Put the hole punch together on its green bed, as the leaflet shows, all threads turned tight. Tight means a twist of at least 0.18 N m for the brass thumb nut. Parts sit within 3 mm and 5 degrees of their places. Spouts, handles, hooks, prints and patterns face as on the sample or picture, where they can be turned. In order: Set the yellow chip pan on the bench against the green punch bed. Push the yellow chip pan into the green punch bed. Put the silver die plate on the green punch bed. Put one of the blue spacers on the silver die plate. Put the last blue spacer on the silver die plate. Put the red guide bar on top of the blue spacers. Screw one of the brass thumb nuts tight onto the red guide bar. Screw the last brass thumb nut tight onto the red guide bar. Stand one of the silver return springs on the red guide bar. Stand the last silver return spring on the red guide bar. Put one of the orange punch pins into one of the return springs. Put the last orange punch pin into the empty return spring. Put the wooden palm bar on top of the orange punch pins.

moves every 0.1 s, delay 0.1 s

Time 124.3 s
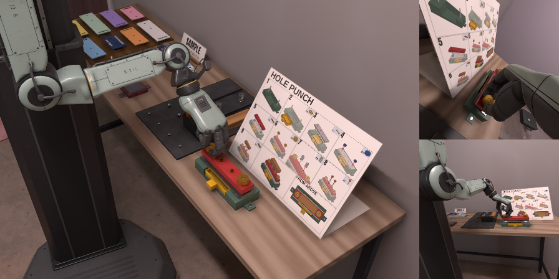C541 R500713492501600500563500422016t513537647i531570649m506574649r486552567e398653477

Rt499500500i499500500m499500500
Rt500499500i499501500m499500500
Rm499500500
Rt501500499i500501499m500501499
R498500499t500498499i499502499m500503499
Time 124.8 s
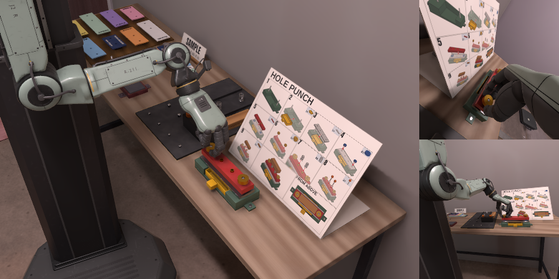C541 R500713491501600500563500422021t512534648i531573650m506575650r486552567e398653477

Rt502495500i499508500m501507500r500498504
Rt505493501i499511500m501507501r500497507
Rt506496501i499511500m502505500r500497509
Ri500505500m501502500r500498507
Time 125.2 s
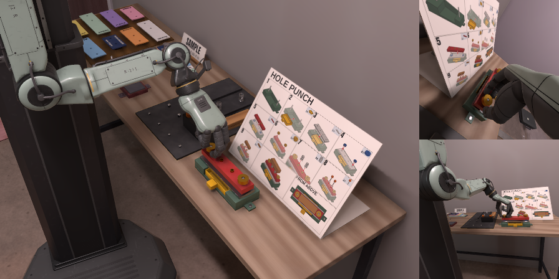C541 R500713491500600500563500422032t514530647i530580649m507581650r487550570e398653477

Rt503500501i501500501m501501500r500499505
R500500500500499500500r500500503
R500500500500493500500r500500502
R500500500500485500500i500499500
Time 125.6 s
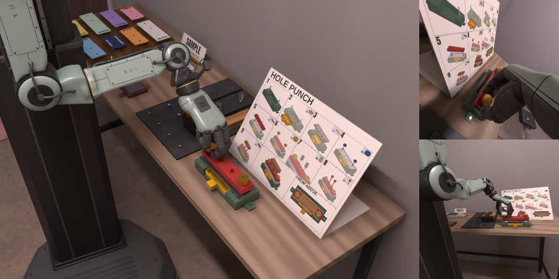C541 R500713491500600500563500422037t519528649i531585650m508584650r487548578e398653477

R499500500500477500500r500500501
R499500500500471500500
R499500499500471499500
R500500500500474499500
